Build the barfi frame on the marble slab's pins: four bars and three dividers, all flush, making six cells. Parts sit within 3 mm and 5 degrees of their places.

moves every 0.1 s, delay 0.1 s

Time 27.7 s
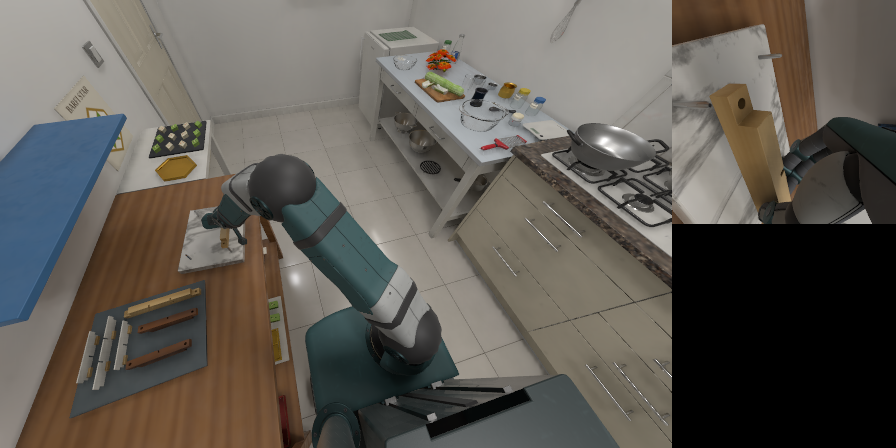C554 R400665375495576565401505487016t515531624i524561625m507562625e482560312

hold
R501500500500500500500
hold
R500502498500500501500
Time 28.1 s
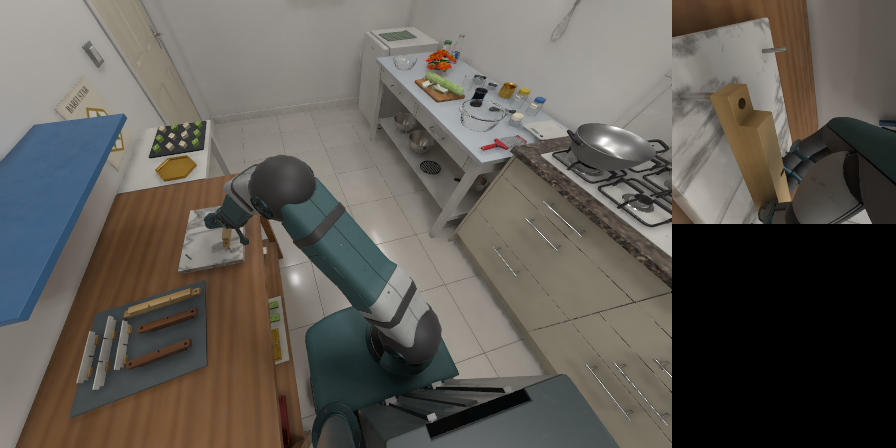C554 R400666376495575566401504488016t515531624i524561625m507562625e481561312

R500504497
R500506498501500501500
R500507499
R501507500
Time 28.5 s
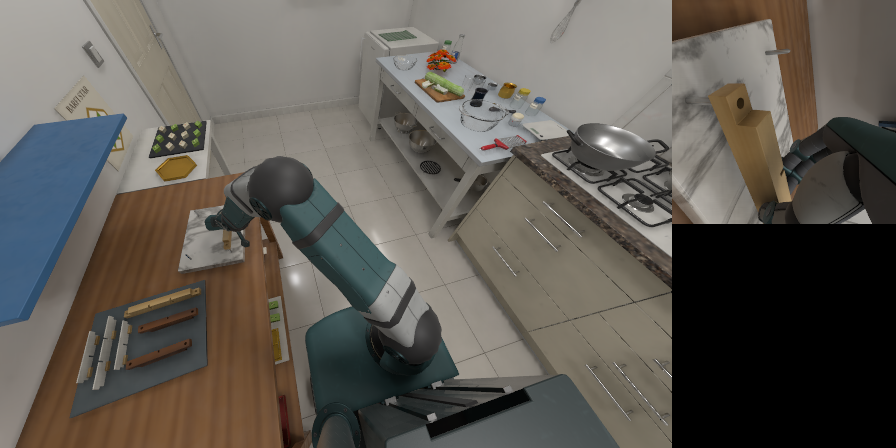C554 R400668376494575566401503488016t515531624i524561625m507562625e481561313

R500507500
R500504500
R501502500
hold
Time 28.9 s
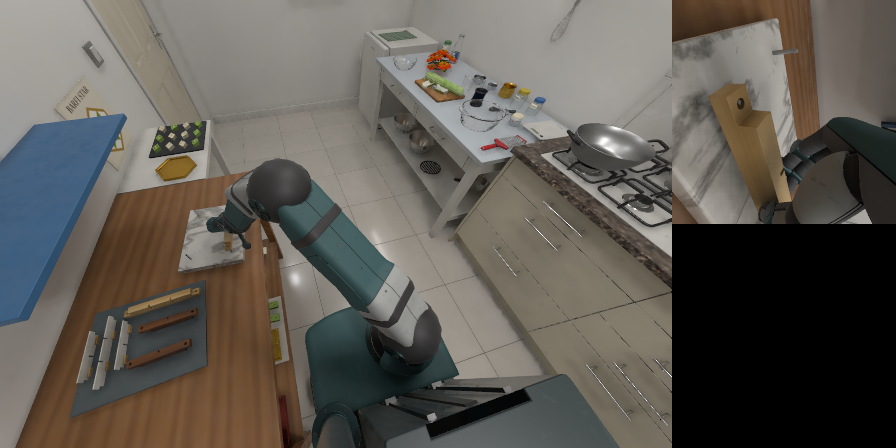C554 R400671376494575566401503488016t515531624i524561625m507562625e480563313

hold
R501506500
R501512500
R501514500
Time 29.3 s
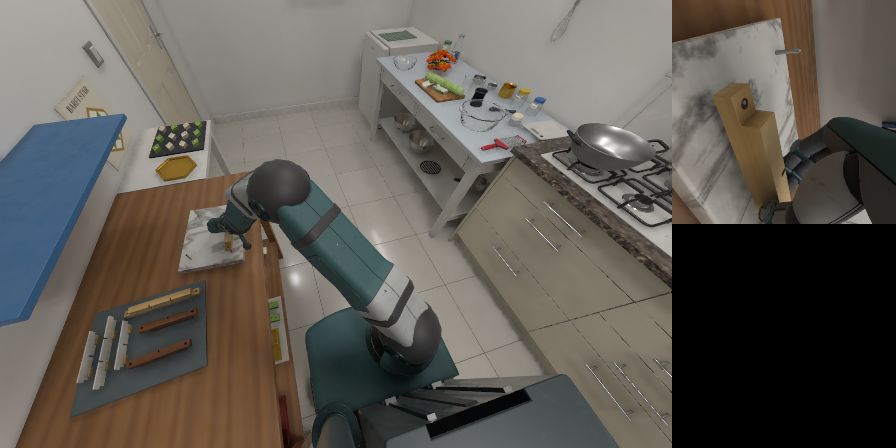C554 R400672376494575566401503488016t515531624i524562625m507563625e479563314

R501513501
R501508501
hold
hold
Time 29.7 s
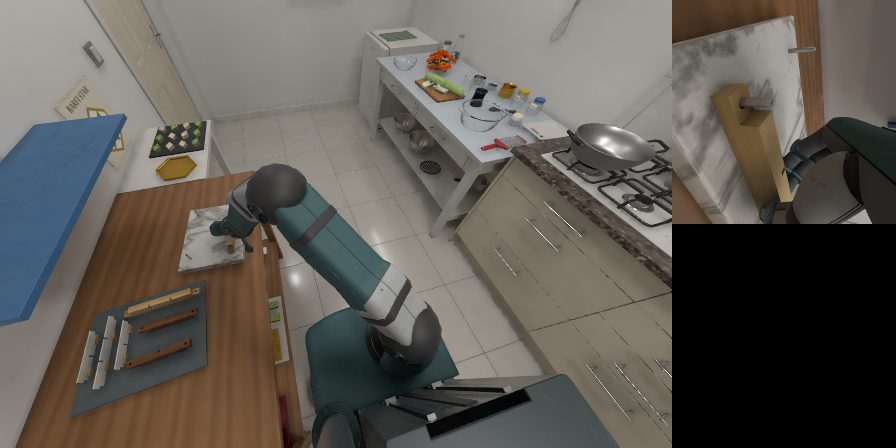C554 R400676376494575566401503488016t515532624i524562626m507563625e478566315

Rt501508498i499495499
Rt500503500i500498500m500499500
Rt500499500i500501500m500501500
Rt500497500i500503500m500503500
Rt500495500i500505500m500505500
Rt501494500i500506500m500506500
Rm500504500
Rt501498500i500502500m500501500
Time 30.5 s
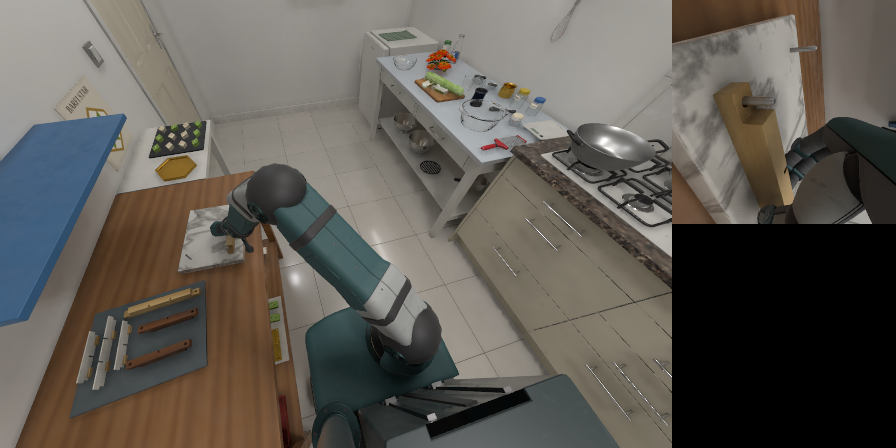C554 R400677376494575566401503488026t514527625i524567626m507568625e478566315

R500498500m500499500
R500490500
R500481500
R500477500
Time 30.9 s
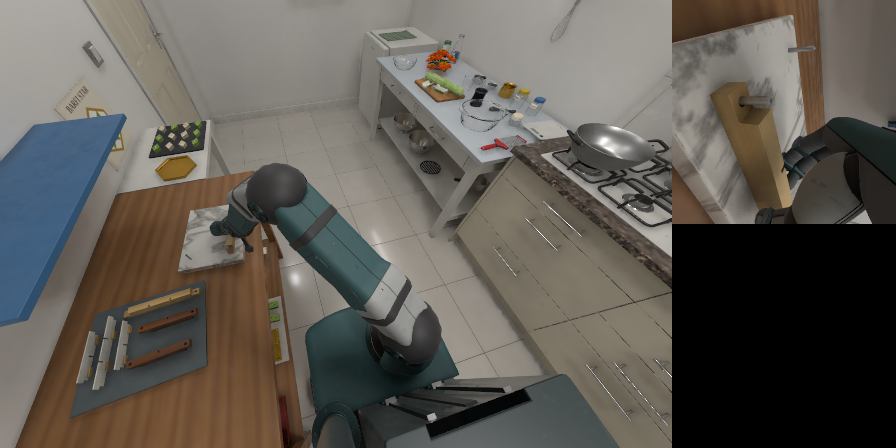C554 R400675376494575566401503488029t515525624i524569626m507569625e478566314

R501478500
R500486500
R500495500
hold
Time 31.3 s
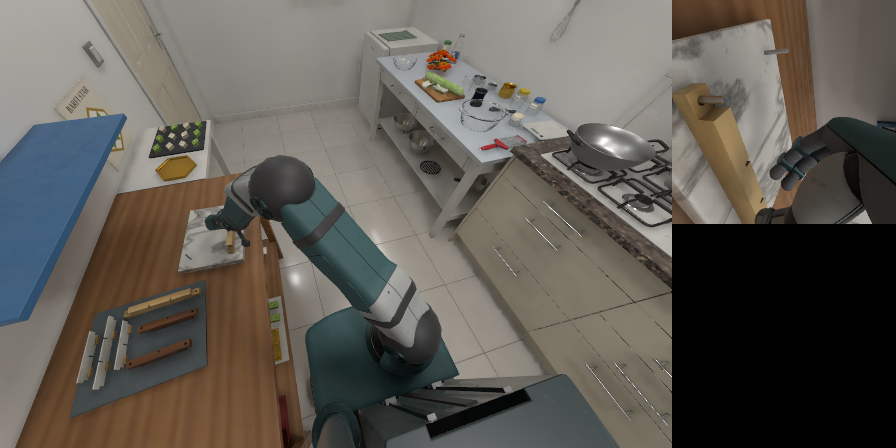C554 R400667376494575566401503488029t515525625i524569626m507569625e481561312

hold
hold
hold
R500500499
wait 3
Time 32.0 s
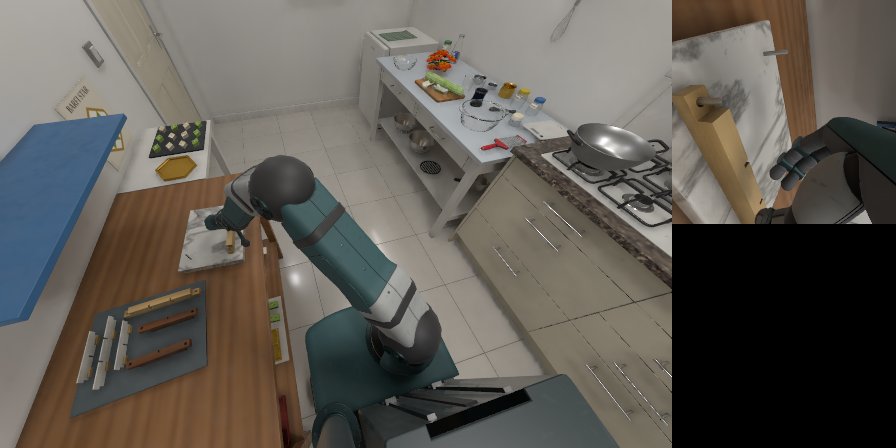C554 R400667376494575566401503488029t515525625i524569626m507569625e481561312

B496500500
B483500500
R501499499500500500500 B467500500
B455500500
